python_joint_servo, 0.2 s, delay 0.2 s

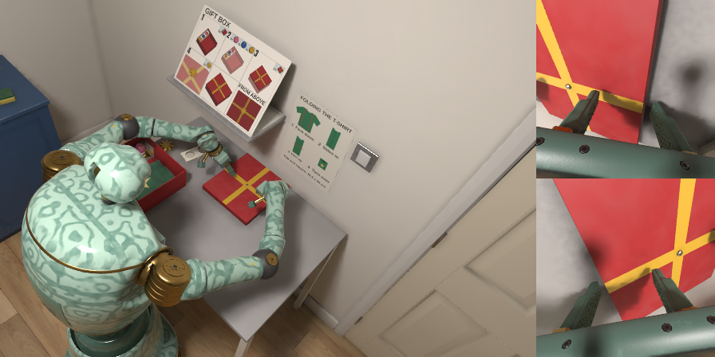R joints 78 27 -68 71 93 -76 -119, 673 -127 824, 32 36 -88, -3 93 37, 70. L joints 88 24 -87 70 -118 64 20, 669 84 821, 32 -35 -88, 20 93 -30, 70. Torso joints 239. Base. Camera -160 -599 2097, 56 32 -77, 65 -74 16
right.servo_j([1.359, 0.477, -1.180, 1.234, 1.615, -1.321, -2.082])
right.gripper.move(0.070)
left.servo_j([1.538, 0.425, -1.522, 1.230, -2.060, 1.109, 0.357])
left.gripper.move(0.070)
torso.move(0.239)
base.move(0.000, 0.000, 0.000)

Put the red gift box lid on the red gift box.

right.servo_j([1.355, 0.461, -1.179, 1.218, 1.606, -1.313, -2.172])
left.servo_j([1.527, 0.406, -1.505, 1.201, -2.056, 1.117, 0.428])
